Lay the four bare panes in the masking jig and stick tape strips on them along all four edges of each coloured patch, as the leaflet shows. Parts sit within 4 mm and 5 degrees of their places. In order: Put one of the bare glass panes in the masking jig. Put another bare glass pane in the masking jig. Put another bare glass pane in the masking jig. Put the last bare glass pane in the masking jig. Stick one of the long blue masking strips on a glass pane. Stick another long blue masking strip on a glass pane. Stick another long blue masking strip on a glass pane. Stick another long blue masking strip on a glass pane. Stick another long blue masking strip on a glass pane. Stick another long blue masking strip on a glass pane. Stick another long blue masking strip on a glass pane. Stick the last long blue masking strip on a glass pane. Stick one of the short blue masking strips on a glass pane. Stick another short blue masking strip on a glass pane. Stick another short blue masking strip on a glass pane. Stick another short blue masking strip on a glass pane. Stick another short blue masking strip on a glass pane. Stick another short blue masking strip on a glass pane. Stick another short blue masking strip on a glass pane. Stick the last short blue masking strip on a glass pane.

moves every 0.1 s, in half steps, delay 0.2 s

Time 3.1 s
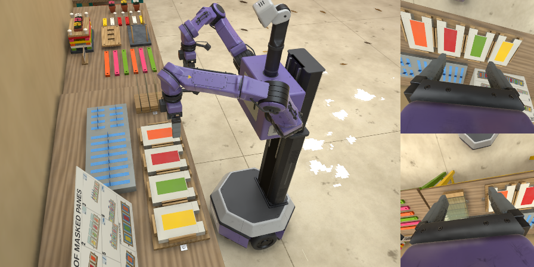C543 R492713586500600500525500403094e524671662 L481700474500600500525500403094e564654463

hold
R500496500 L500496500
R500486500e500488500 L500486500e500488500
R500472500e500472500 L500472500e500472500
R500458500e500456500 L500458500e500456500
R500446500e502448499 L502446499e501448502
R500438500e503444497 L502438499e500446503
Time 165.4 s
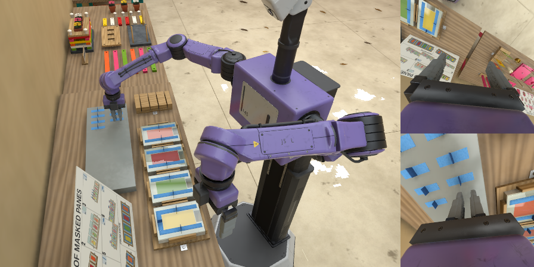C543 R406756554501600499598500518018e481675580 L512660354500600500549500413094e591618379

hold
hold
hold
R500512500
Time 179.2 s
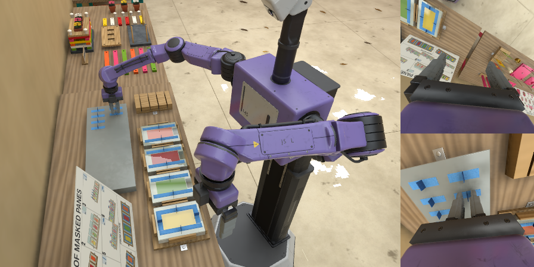C543 R401761569500600500597500523018e479677577 L512660353500600500549500413094e591618379

R500502500
R500500500500500500500
R500498500
R500498500500500503500
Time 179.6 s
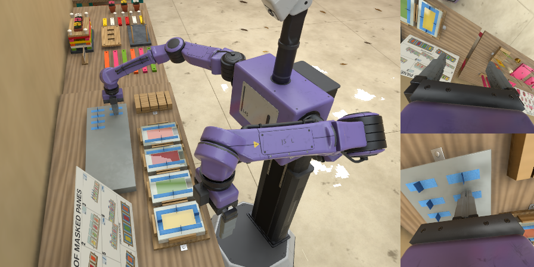C543 R401762569500600500597500523000e479677577 L512660353500600500549500413094e591618379

R498496501497500513500
R500484500
R500464500499500506500
R505450491501504494500
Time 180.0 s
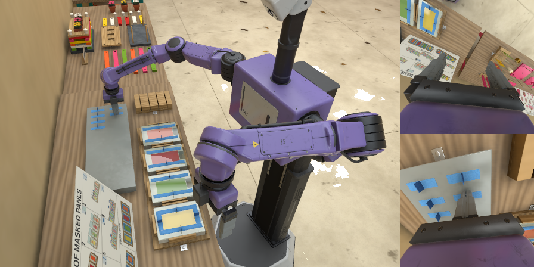C543 R401761569495600499597505523000e482677580 L512660353500600500549500413094e591618379

R514448476502510490500
R527458452501520492500
R546476423501528494500
R559490402500538497500
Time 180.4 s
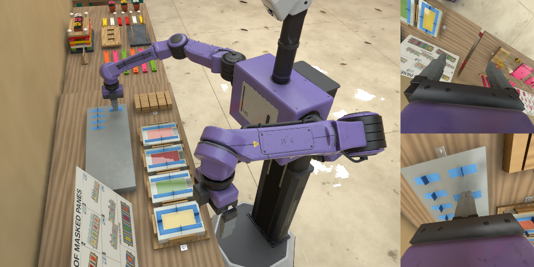C543 R403753565499600500598501518000e483674582 L512660353500600500549500413094e591618379

R569498389499542498500
R571500385499546498500
R571500382499546498500
R573500381499546498500e494502492
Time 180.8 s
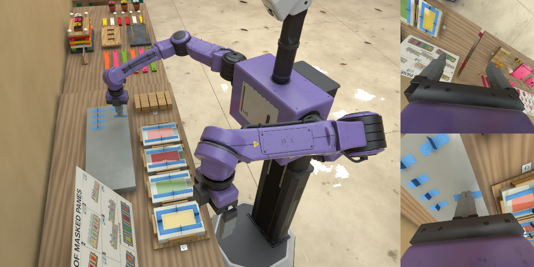C543 R414752547499600500600501493000e485672585 L512660353500600500549500413094e591618379

R573500381499546498500e487502485
R573500381499546498500e481502477
R571500379499546498500e472496466
R573500381499546498500e467494463
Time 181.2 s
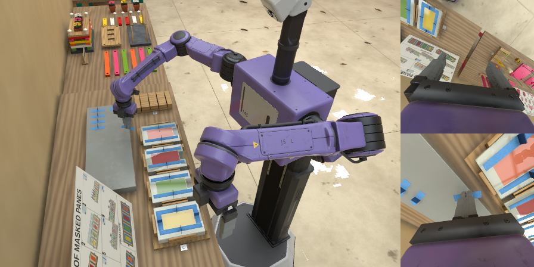C543 R427751526499600500594501466000e484672583 L512660353500600500549500413094e591618379

R573500381499546498500e463494455
R571500382500546500500e461494446
R571500382500546500500e460496439
R570500380499546498500e460494429
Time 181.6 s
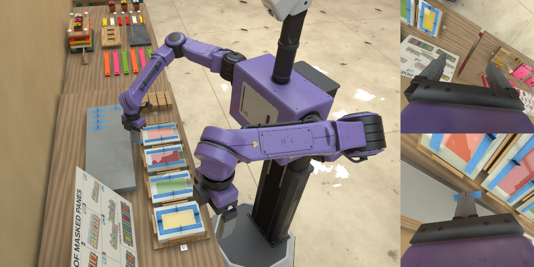C543 R438751508500600500583500444000e480671578 L512660353500600500549500413094e591618379

R570500380499546498500e460494419
R564498380499548498500e462488410
R561498380500548500500e465490397
R555498377500548500500e470490395
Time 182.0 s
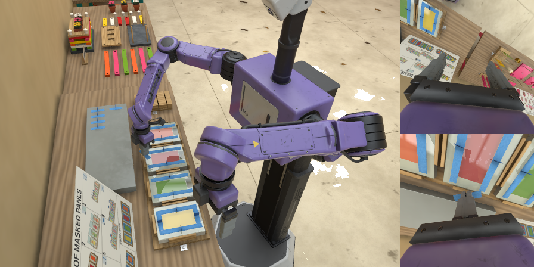C543 R450752487500600501564501423000e472670565 L512660353500600500549500413094e591618379

R549498377498546501500e477496384
R537500384497542500500
R523500398497536500500
R507508424497528500500
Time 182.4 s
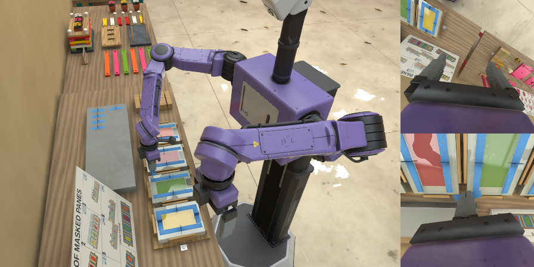C543 R459751465500600501539501408000e466668546 L512660353500600500549500413094e591618379

R499526452498518501500
R497542477500510500500
R496548493e500532484 Le500500500
R497540500
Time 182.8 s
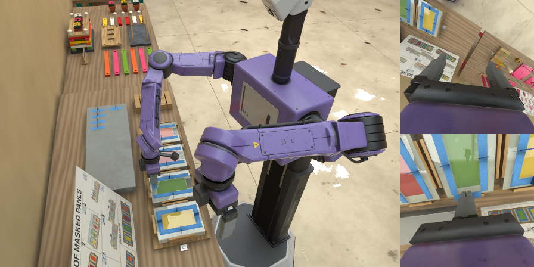C543 R461755452500600501523501403000e466669530 L512660353500600500549500413094e591618379

R498524501
hold
hold
hold
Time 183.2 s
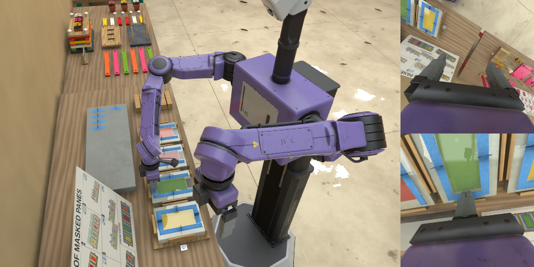C543 R461760452500600501523501403000e466673529 L512660353500600500549500413094e591618379

R503502500498500501500
R506504501
R506506501
R503504500
hold
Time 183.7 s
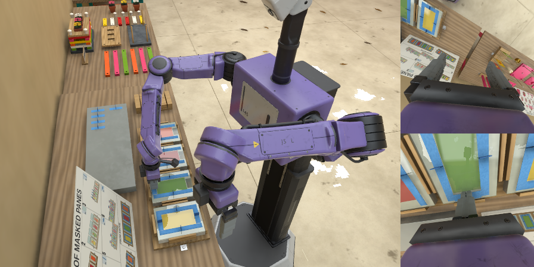C543 R462761452500600500523500403000e466673529 L512660353500600500549500413094e591618379

R500502500499500498513
R500504500
hold
R500504500
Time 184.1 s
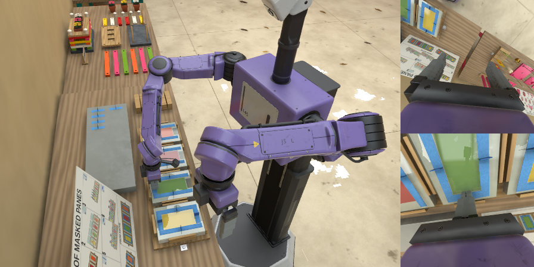C543 R462761452500600500523500403013e466673529 L512660353500600500549500413094e591618379

R500504500
hold
hold
R500504500
